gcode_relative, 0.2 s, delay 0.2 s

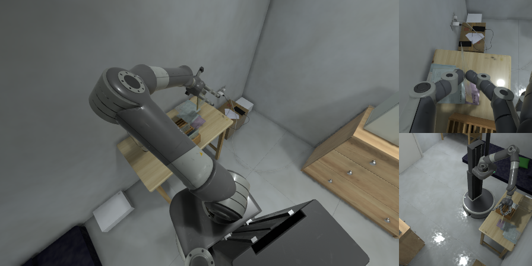R 674 -242 319, 37 -56 -75, -91 -38 -16, 0, tips 0 -13 177, 30 118 163, 0 10 180, -30 116 164. Base. Head -28 55. Camera 4 122 932, 51 -27 -82, -47 -88 0

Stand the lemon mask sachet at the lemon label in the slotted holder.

G91 G1 X16.4 Y16.3 Z6.1 A-3.9 B0.6 C-1.4 S0.2
